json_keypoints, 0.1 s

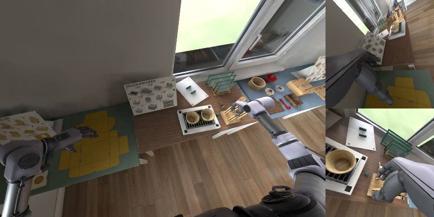R 386 -632 1068, -24 10 -97, 91 -31 -26, 41, tips 15 18 125, 23 75 125, 5 75 125, -11 40 66, -27 38 59. L 434 338 1213, 0 0 -100, -50 87 0, 96, tips 15 12 123, 26 -105 124, 5 -106 125, -16 -106 122, -40 -102 103. Base. Head -17 63. Camera 220 -19 1802, 43 -14 -89, -30 -95 0
{"right": {"points": [415.0, -643.3, 1183.8, 357.8, -622.2, 1076.0, 414.0, -641.3, 1060.0], "thumb": [15.1, 18.4, 124.5], "index": [23.0, 75.0, 125.4], "middle": [5.0, 74.8, 125.1], "ring": [-11.3, 40.0, 66.0], "little": [-27.1, 37.9, 59.1]}, "left": {"points": [434.1, 338.1, 1333.1, 405.1, 388.3, 1213.1, 462.9, 287.7, 1213.1], "thumb": [15.0, 12.0, 123.1], "index": [25.9, -105.5, 124.4], "middle": [5.0, -106.2, 125.3], "ring": [-16.1, -106.3, 121.7], "little": [-39.7, -102.0, 103.2]}, "base": [0.0, 0.0, 0.000], "head": [-0.302, 1.100]}

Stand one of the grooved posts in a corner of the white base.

{"right": {"points": [416.4, -641.9, 1183.7, 359.2, -620.9, 1075.8, 415.4, -639.9, 1059.8], "thumb": [15.3, 18.3, 124.3], "index": [23.0, 74.8, 125.2], "middle": [5.0, 74.9, 124.9], "ring": [-11.3, 39.8, 65.8], "little": [-27.3, 37.8, 58.5]}, "left": {"points": [435.1, 339.2, 1334.0, 406.3, 389.4, 1213.9, 464.1, 288.8, 1214.1], "thumb": [15.0, 11.9, 123.1], "index": [25.9, -105.4, 124.4]}, "base": [-5.1, -7.1, -0.004], "head": [-0.298, 1.100]}
